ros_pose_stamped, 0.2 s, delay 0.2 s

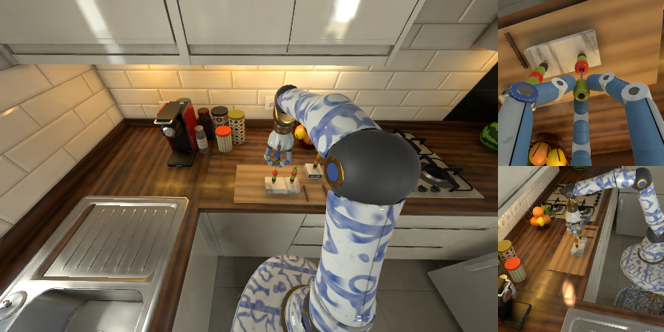R 493 138 1087, 0 0 -100, 58 81 0, 15, tips 0 -15 146, 14 7 146, -13 8 147. Base. Camera 19 165 1547, 68 12 -72, 18 -98 0
pose: {position: {x: 0.4926, y: 0.1375, z: 1.0874}, orientation: {x: -0.307, y: -0.952, z: 0.002, w: 0.001}}
gripper: {position: 0.0148}
thumb: {thumb_x: 0.0000, thumb_y: -0.0154, thumb_z: 0.1464}
index: {index_x: 0.0139, index_y: 0.0073, index_z: 0.1465}
middle: {middle_x: -0.0129, middle_y: 0.0077, middle_z: 0.1468}
base: {forward: 0.0000, left: 0.0000, turn_left: 0.000}

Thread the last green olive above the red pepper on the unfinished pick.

pose: {position: {x: 0.4931, y: 0.1380, z: 1.0509}, orientation: {x: -0.307, y: -0.952, z: 0.002, w: 0.001}}
gripper: {position: 0.0005}
thumb: {thumb_x: 0.0000, thumb_y: -0.0123, thumb_z: 0.1445}
index: {index_x: 0.0109, index_y: 0.0053, index_z: 0.1455}
middle: {middle_x: -0.0099, middle_y: 0.0057, middle_z: 0.1459}
base: {forward: 0.0001, left: 0.0000, turn_left: 0.000}
